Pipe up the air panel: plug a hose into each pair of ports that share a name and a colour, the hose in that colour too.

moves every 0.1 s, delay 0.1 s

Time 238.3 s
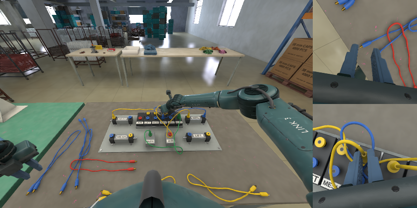C539 R509625387468579553586500551010e574546311 L385610287500600500562500578024e367516226 E498539

R500505500
hold
R500505500500500499500
hold
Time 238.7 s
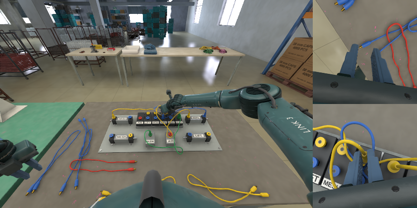C539 R509625387468579553586500551010e574545311 L385609287500600500562500578024e368516225 E498539

hold
R500503500
R500502500499500500514
hold
hold
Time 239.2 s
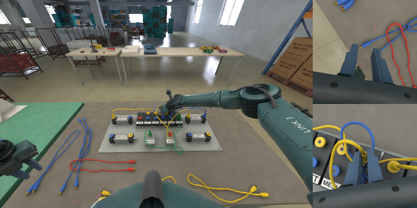C539 R509625386468579553586500551015e574545311 L384610287500600500562500578024e368516225 E498539

hold
R500500499
R501496498
R502490496
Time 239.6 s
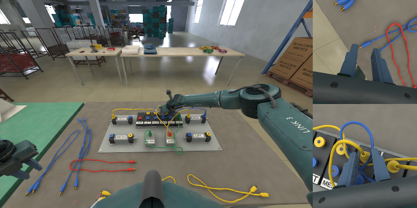C539 R509625386468579553586500551024e575545311 L385610287500600500562500578024e368516225 E498539

R503483494
R504478492500501500497
R501480492500507500500e506482498
R498486492500513500500e495486502
